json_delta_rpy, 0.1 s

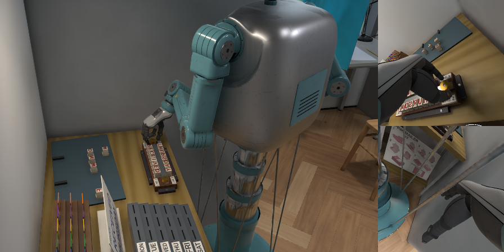R 161 -151 -5, -11 -10 -99, 76 63 -15, 96, tips 15 -12 123, 21 106 124, 4 106 125. L 332 200 48, 0 0 -100, -19 -98 0, 19, tips 15 -23 124, 15 -71 125, 6 -44 74. Base. Camera -578 987 869, 57 -63 -53, -71 -70 7

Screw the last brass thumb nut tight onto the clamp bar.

{"left": {"rotation": {"roll": -0.1, "pitch": 0.0, "yaw": 2.0}}}
